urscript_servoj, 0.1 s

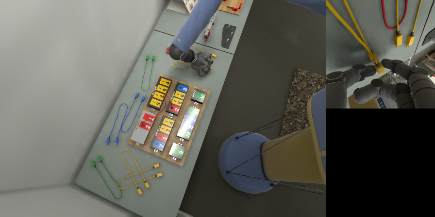R joints 87 46 -138 90 -76 20 -100, 484 -525 889, -65 -12 -75, -47 -71 52, 0, tips 0 -20 166, 15 10 174, -15 -26 118. Torso joints 940. Base. Camera 703 134 2005, 6 -32 -95, -100 -4 -5
servoj([1.5200, 0.8012, -2.4109, 1.5644, -1.3201, 0.3431, -1.7449])
rq_move(255)
set_thumb([0.000, -0.020, 0.166])
set_index([0.015, 0.010, 0.174])
set_middle([-0.015, -0.026, 0.118])
set_torso([0.940])
set_base([0.000, 0.000, 0.0000])

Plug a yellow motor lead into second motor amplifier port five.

servoj([1.5211, 0.8007, -2.4111, 1.5640, -1.3223, 0.3454, -1.7457])
set_thumb([0.000, -0.019, 0.166])
set_index([0.015, 0.006, 0.172])
set_middle([-0.015, -0.025, 0.118])
set_base([0.000, 0.000, 0.0001])
